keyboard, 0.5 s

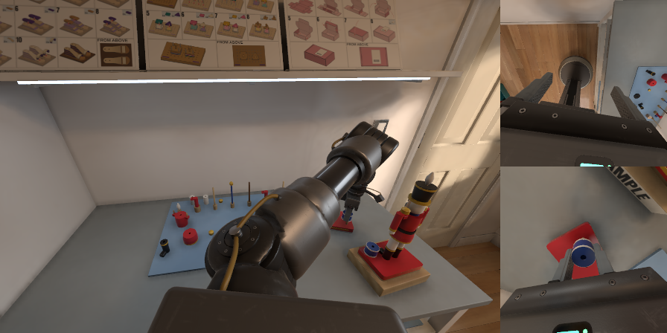R 414 565 624, -1 100 1, -47 0 -88, 36. L -403 132 -33, 0 100 0, 9 0 100, 110. Base. Head -85 28. Camera 635, 0 47 88, 100 0 0

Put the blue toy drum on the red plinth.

R> d2 f19 s1 x36
